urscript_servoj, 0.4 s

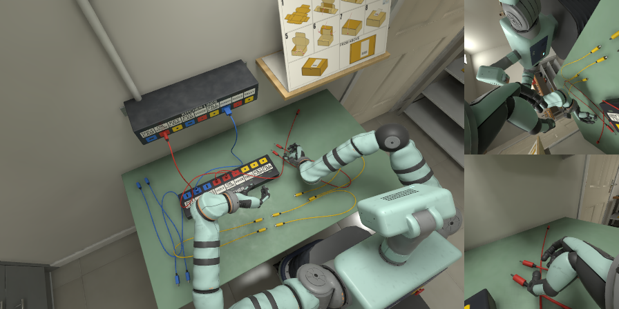R joints 143 25 -126 106 -143 81 -5, 615 1 858, 64 38 -67, 51 -86 0, 13, tips 15 21 91, 14 58 91, 5 36 63. L joints 78 111 -40 107 -32 88 15, 455 252 1076, 56 -66 -50, 77 64 0, 23, tips 12 -21 105, 18 -57 105, 3 -57 105. Torso joints 105. Base. Camera 249 417 1806, 43 -18 -88, -43 -90 -3
servoj([2.5003, 0.4323, -2.2011, 1.8441, -2.4980, 1.4121, -0.0857]) # right
rq_move(214) # right
set_thumb([0.015, 0.021, 0.091]) # right
set_index([0.014, 0.058, 0.091]) # right
set_middle([0.005, 0.036, 0.063]) # right
servoj([1.3663, 1.9287, -0.7042, 1.8651, -0.5565, 1.5302, 0.2559]) # left
rq_move(182) # left
set_thumb([0.012, -0.021, 0.105]) # left
set_index([0.018, -0.057, 0.105]) # left
set_middle([0.003, -0.057, 0.105]) # left
set_torso([0.105])
set_base([0.000, 0.000, 0.0000])

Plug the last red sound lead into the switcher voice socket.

servoj([2.3991, 0.2591, -2.1891, 1.5521, -2.3804, 1.4849, -0.1539]) # right
rq_move(215) # right
set_thumb([0.014, 0.021, 0.091]) # right
set_middle([0.005, 0.036, 0.062]) # right
servoj([1.3669, 1.9286, -0.7036, 1.8658, -0.5564, 1.5294, 0.2572]) # left
rq_move(183) # left
set_thumb([0.013, -0.021, 0.105]) # left
set_middle([0.003, -0.058, 0.105]) # left
set_base([0.000, 0.000, -0.0002])
